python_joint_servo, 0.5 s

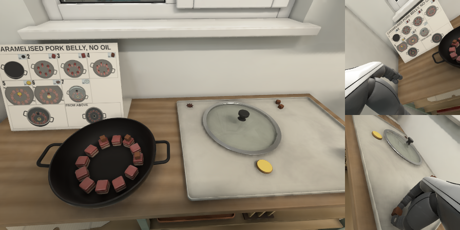R joints 108 136 -101 86 126 -66 -75, 173 -660 20, 0 0 -100, 97 22 0, 6, tips 15 31 124, 16 60 126, 6 44 74. L joints 82 70 -12 134 89 -115 51, 410 330 264, 0 0 -100, -100 0 0, 96, tips 15 12 123, 21 -106 124, 4 -106 125. Torso joints 150. Base. Head -26 42. Camera 218 -36 437, 67 -32 -66, -43 -90 0
right.servo_j([1.878, 2.382, -1.768, 1.498, 2.203, -1.150, -1.302])
right.gripper.move(0.006)
right.move_thumb(0.015, 0.031, 0.124)
right.move_index(0.016, 0.060, 0.126)
right.move_middle(0.006, 0.044, 0.074)
left.servo_j([1.434, 1.226, -0.208, 2.339, 1.562, -2.008, 0.885])
left.gripper.move(0.096)
left.move_thumb(0.015, 0.012, 0.123)
left.move_index(0.021, -0.106, 0.124)
left.move_middle(0.004, -0.106, 0.125)
torso.move(0.150)
base.move(0.000, 0.000, 0.000)
head.move(-0.447, 0.725)

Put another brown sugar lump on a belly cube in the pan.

right.servo_j([1.757, 2.411, -1.548, 1.632, 2.229, -1.218, -1.153])
right.gripper.move(0.000)
right.move_thumb(0.016, 0.041, 0.121)
right.move_index(0.017, 0.050, 0.123)
right.move_middle(0.006, 0.044, 0.071)
head.move(-0.444, 0.726)
